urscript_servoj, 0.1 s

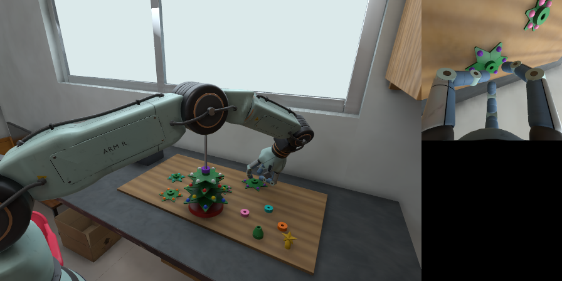R joints 20 61 46 35 73 -109, 655 -115 51, 12 50 -86, 21 83 51, 29, tips 0 -12 132, 24 14 147, -24 14 147. Torso joints 278. Base. Camera -35 -435 482, 73 58 -36, 62 -78 0
servoj([0.3570, 1.0700, 0.8001, 0.6111, 1.2761, -1.9035])
rq_move(203)
set_thumb([0.000, -0.012, 0.132])
set_index([0.024, 0.014, 0.147])
set_middle([-0.024, 0.014, 0.147])
set_torso([0.278])
set_base([0.000, 0.000, 0.0000])

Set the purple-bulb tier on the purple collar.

servoj([0.3551, 1.0938, 0.8012, 0.6158, 1.2537, -1.9171])
set_index([0.025, 0.014, 0.147])
set_middle([-0.025, 0.015, 0.147])
set_base([0.000, 0.000, -0.0001])
